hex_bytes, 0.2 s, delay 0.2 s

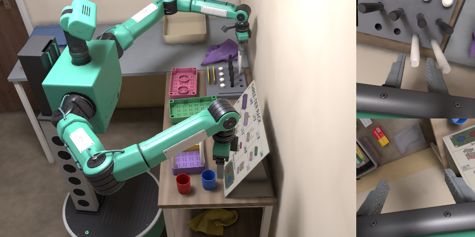R 76 930 797, -1 100 0, 21 0 98, 88. L 248 1089 1688, 0 100 0, -5 0 100, 32. Base. Camera 1269, -5 67 74, 100 7 0

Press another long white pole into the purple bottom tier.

7FE8048008008008003337FC801847800800800B64800800800
